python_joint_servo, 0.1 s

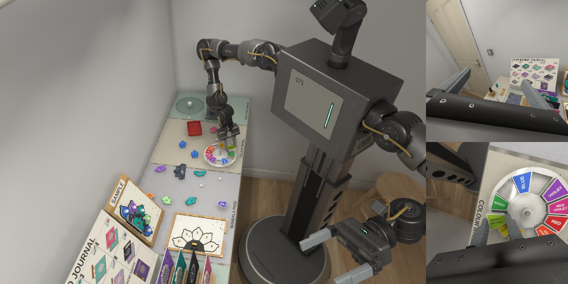R joints 26 77 -101 117 -22 -25 -149, 131 -408 51, -9 21 -97, 96 -24 -14, 36. L joints 10 80 7 137 -33 -31 -104, 533 393 589, 96 -22 -15, -27 -86 -44, 110. Torso joints 927. Base. Camera 881 507 1199, -41 -60 -69, -82 57 0
right.servo_j([0.459, 1.342, -1.757, 2.047, -0.387, -0.432, -2.602])
right.gripper.move(0.036)
left.servo_j([0.178, 1.402, 0.130, 2.389, -0.577, -0.548, -1.809])
left.gripper.move(0.110)
torso.move(0.927)
base.move(0.000, 0.000, 0.000)

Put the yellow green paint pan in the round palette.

right.servo_j([0.451, 1.329, -1.758, 2.028, -0.377, -0.427, -2.608])
right.gripper.move(0.026)
